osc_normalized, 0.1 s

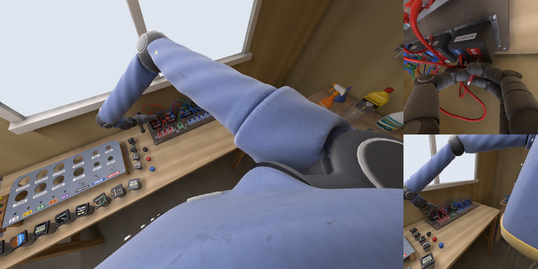R 863 47 105, 57 -48 -66, 42 87 -27, 0, tips 0 -12 160, 15 1 157, -15 13 162. Base. Head -24 57. Camera 123 -29 870, 50 -22 -84, -40 -92 0

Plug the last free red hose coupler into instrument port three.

[-0.011, 0.005, 0.007, 0.000, 0.000, 0.000, 1.00, 0.000, 0.000, 0.000, 0.000, 0.000, 0.000, 0.000, 0.000, 0.000, 0.000, 0.000, 0.000, 0.000, 0.000]
